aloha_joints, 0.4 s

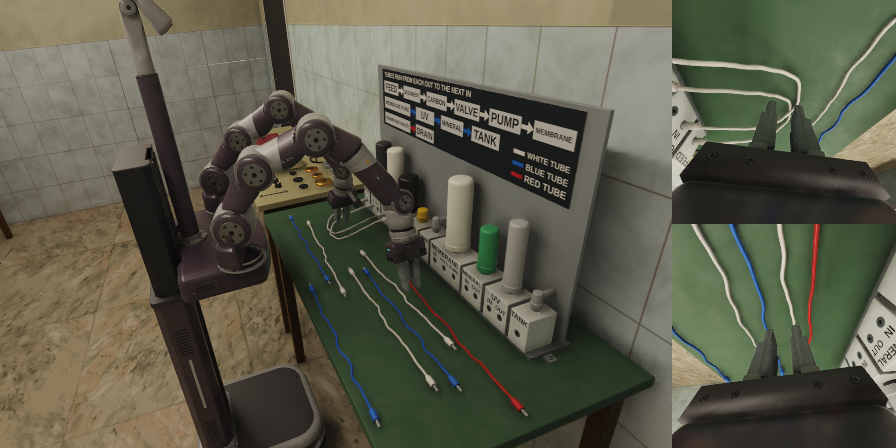R joints 15 29 25 88 -29 36 96, 466 -362 92, 0 -30 -96, 100 4 -1, 22. L joints -20 38 9 100 -23 43 131, 446 112 85, -1 29 -96, -100 -2 1, 22. Torso joints 695. Base. Camera 14 -1175 759, 27 85 -46, 94 -34 -9
[-0.358, 0.666, 0.150, 1.745, -0.410, 0.744, 2.279, 0.23, 0.267, 0.514, 0.435, 1.544, -0.502, 0.624, 1.670, 0.23, 0.695, 0.000, 0.000, 0.000]

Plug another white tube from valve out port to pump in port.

[-0.355, 0.664, 0.151, 1.748, -0.411, 0.741, 2.277, 0.23, 0.264, 0.512, 0.435, 1.546, -0.503, 0.625, 1.674, 0.23, 0.695, 0.013, -0.103, -0.006]
